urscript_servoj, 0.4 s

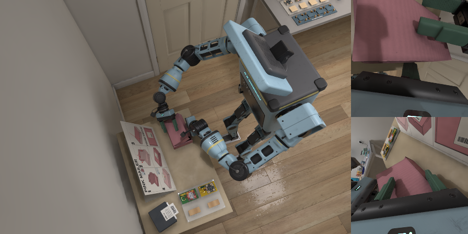R joints 65 30 -73 65 121 -54 -41, 527 -82 79, 0 83 -56, 73 -38 -57, 80. L joints 67 16 -85 93 51 -57 81, 423 -79 65, 18 -48 -86, -1 -87 49, 0. Torso joints 499. Base. Camera 615 459 1576, -9 -38 -92, -93 35 -5
servoj([1.1414, 0.5267, -1.2656, 1.1310, 2.1173, -0.9421, -0.7181]) # right
rq_move(69) # right
servoj([1.1709, 0.2727, -1.4816, 1.6273, 0.8943, -0.9877, 1.4077]) # left
rq_move(255) # left
set_torso([0.499])
set_base([0.000, 0.000, 0.0000])

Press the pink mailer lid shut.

servoj([1.0782, 0.5835, -1.2448, 1.2658, 2.0234, -0.7900, -0.8272]) # right
servoj([1.1752, 0.2715, -1.4778, 1.6153, 0.9226, -0.9857, 1.3841]) # left
